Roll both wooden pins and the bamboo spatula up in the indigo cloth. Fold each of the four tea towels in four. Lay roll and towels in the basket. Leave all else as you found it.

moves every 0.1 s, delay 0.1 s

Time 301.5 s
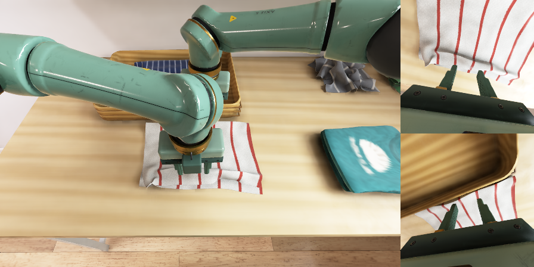C555 R502602335500600495599499489046e564530302 L497602295500600504600500502047e425538303 E500554

R494509500500494501500 L507509500
R496511499500497500500 L506511500
R497513499500497500500 L504512500
R498515499500497500500 L503513500
R499515499500498500500 L502514500
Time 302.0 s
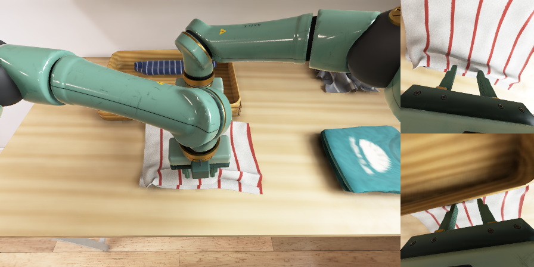C555 R499609335500600494600500500046e560534302 L500608295500600505600500503047e429542304 E500554

R499509499 L501508500
hold
hold
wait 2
R500500499 L500501499
R500501499 L500502499
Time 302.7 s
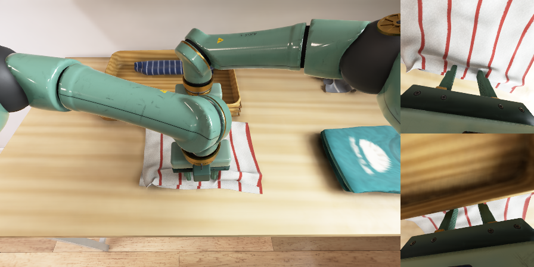C555 R499612335500600494600500501046e559537302 L500611296501600505600499503047e429544304 E500554

L500502500
R500501500 L500502500
R500501500 L500503499
R500501499 L500503499
R500501499500499500496 L500503500500500501495
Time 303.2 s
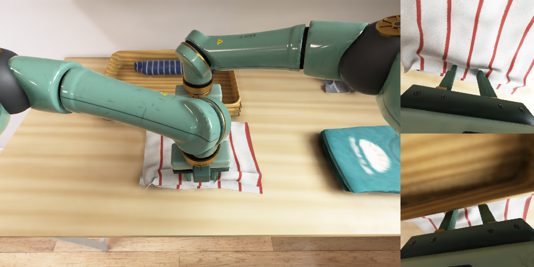C555 R499613335500600494600500501046e559537302 L501613296501600505600499502047e429546303 E500554

R500502499 L500503500
L500501499
R500501499 L500501499
L500502499
R500502499
hold
L500503499
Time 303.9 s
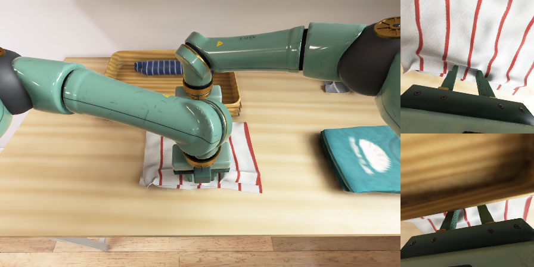C555 R499614335500600495600500502041e559538303 L501613296500600505600500502042e430546304 E500554

hold
hold
L500502499
R501503499
hold
R500502499500500500500
hold
L500503499
hold
L500502499
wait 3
L500503499
hold
hold
R501503499 L500502499
hold
hold
R500502499 L500503499
hold
hold
L500502499
hold
R501503499
L500503499
hold
R500502499
hold
hold
R501503499 L500502499
hold
hold
L500503499
